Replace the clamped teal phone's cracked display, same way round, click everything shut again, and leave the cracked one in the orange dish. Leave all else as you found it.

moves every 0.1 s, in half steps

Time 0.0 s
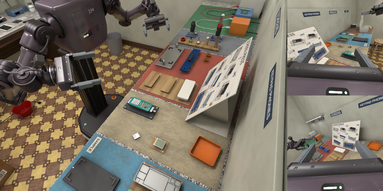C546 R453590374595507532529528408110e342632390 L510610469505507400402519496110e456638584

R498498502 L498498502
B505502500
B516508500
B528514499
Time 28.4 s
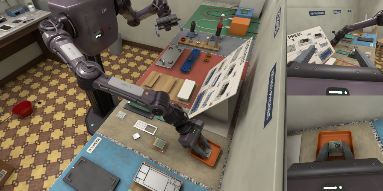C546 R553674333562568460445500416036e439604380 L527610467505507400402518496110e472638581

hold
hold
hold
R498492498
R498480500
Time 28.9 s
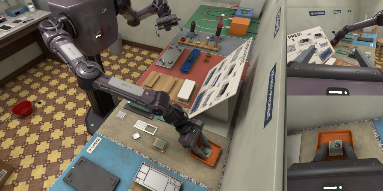C546 R553674333562568460445500416046e440604380 L527610467505507400402518496110e472638581

R490464503
R478452504
R460450506500498500506
R439454513
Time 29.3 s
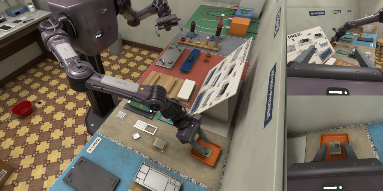C546 R549665334562568460446500416046e432599374 L527610467505507400402518496110e472638581

R419468517500496502500
R411480518502496502500
R411494518502496502500
R412502520
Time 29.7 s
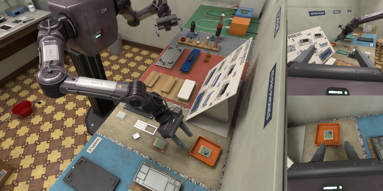C546 R530660338562568462448500415052e412596365 L527610467505507400402519496110e472638581

R412510522500496502500
R414516519
R423518516502496502500
R439520513
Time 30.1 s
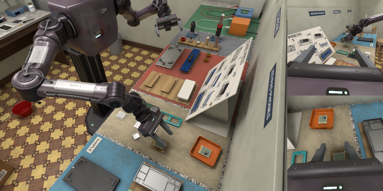C546 R512663342562569464450500413052e394596362 L526610467505507400402519496110e472638581

R459522511
R479522506
R492514503
R496506500
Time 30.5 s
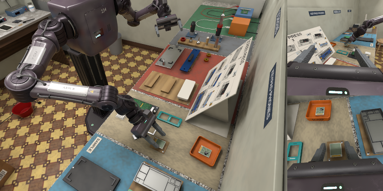C546 R506667343562570465451500413052e389597362 L527610466505507400402518496110e472638581

R498500500e506496499
Re508494499
hold
hold
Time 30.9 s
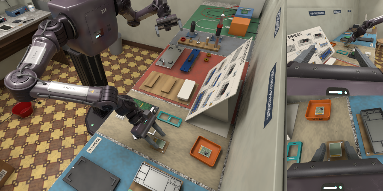C546 R506668343562570464450500413052e390596362 L527610467505507400402518496110e472639581

R498510502
R498520502500498500500
R498520502
R500514500
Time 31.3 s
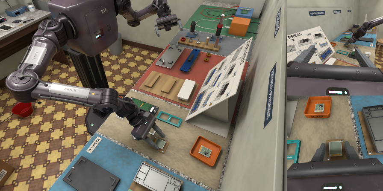C546 R506671343563570465451500413052e390597362 L527610466505507400402519496110e472639581

hold
hold
R498498502
R498498502500500498481
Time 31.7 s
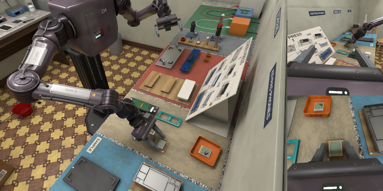C546 R507672343563570465451500413052e390597362 L527610467505507400402519496110e472639581

hold
hold
hold
hold
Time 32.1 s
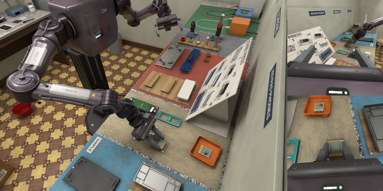C546 R506672343563569465451500413036e390597362 L527610467505507400402518496110e472639581

hold
R498492502500500500496
R497484506
R492478521
R487478544
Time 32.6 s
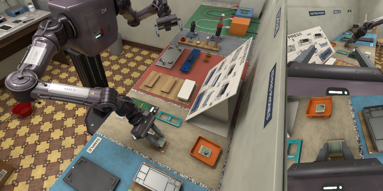C546 R506669345563569465451500413036e389597362 L527610466505507400402518496110e472639581

R481478564
R474478579
R473478587
R474482589
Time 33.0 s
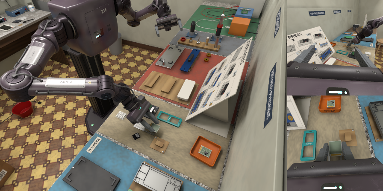C546 R501665362563569465451500413036e385596362 L527610467505507400402519496110e472639581

R474486591
R472488592e518498500
R474490589e526500499
R475496583
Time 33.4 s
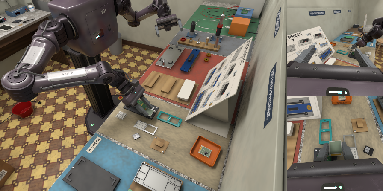C546 R495662381563569465451500413036e388596362 L527610467505507400402519496110e472639581

R479506569
R485518548
R491522527
R495518511
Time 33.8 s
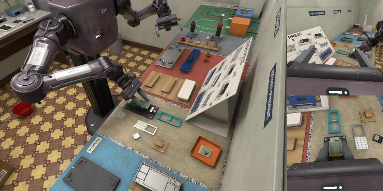C546 R492665393563569465451500413036e393599362 L527610467505507400402518496110e472639581

R496512502
hold
hold
hold
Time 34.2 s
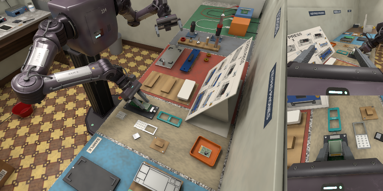C546 R491667393563569465451500413036e392600362 L527610467505507400402519496110e472639581

R500500502503500490500
R500500500504500481500
R494498497502500486500
R494498499502500496500
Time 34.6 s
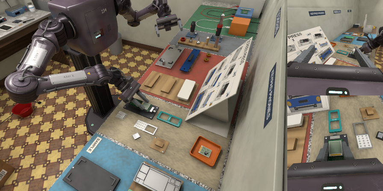C546 R491667393569564466451506413036e386599363 L526610467505507400402519496110e472639581

R498502502499500508500
R500504502494500517500
R500502500495500513500
R500500500
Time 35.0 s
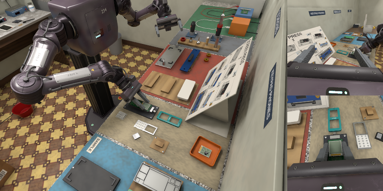C546 R492668393564569465451500413036e391600363 L527611467505507400402518496110e472639581

hold
hold
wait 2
R498500500500500500512
hold
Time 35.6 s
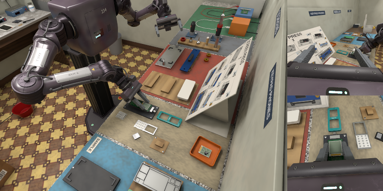C546 R492668393563569465451500413036e392600363 L527610467505507400402518496110e472639581

hold
hold
hold
hold
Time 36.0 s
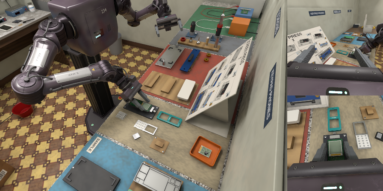C546 R492668393563569465451500413048e392600363 L527610467505507400402518496110e472639581

R500492502
R500482502
R499476490500500502500
R499474468500500504500
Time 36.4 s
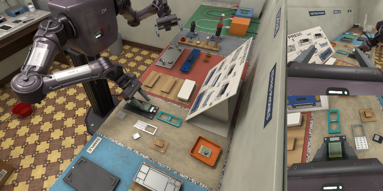C546 R492664391563570465451500413048e392599362 L527610467505507400402518496110e472639581

R500480446503500506508
R500490430505500508500
R501500421505500508500
R503510419505500508500
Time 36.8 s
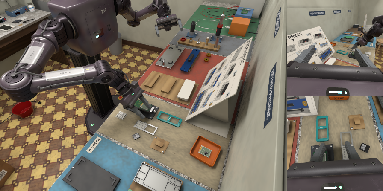C546 R493663375559574467451500413056e386596362 L527610467505507400402518496110e472639581

R500520430503500508500e490490501
R500526448503500506500
R501524470
R499524488500500502500
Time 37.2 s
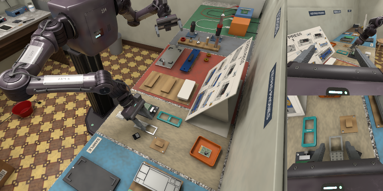C546 R493669365556577469451500413056e384595362 L527610466505507400402518496110e472638581

R498514498
R498506500
hold
hold
hold
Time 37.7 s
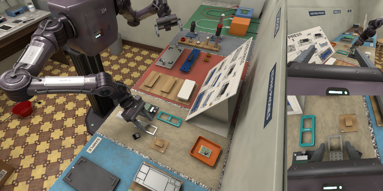C546 R493670365555577469451500413056e384596362 L527610467505507400402518496110e472638581

R498510502
R498524502
R498524502
R498514502
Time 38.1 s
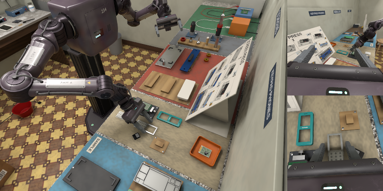C546 R493674365555577469451500413056e385597363 L527610467505507400402518496110e472638581

R498506500
hold
hold
R500498502500502500460
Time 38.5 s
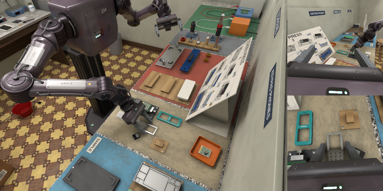C546 R493675365555577469451500413056e385598363 L527610467505507400402519496110e472638581

R500498502500502500460
R498498500500500500460
R498498500
hold
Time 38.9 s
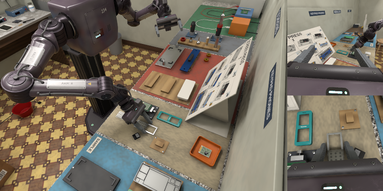C546 R493675365555577468451500413044e385598363 L527610467505507400402518496110e472638581

R498498502500500498460
R498496500500500498490
R498486500500500500490
R498470504500500500490
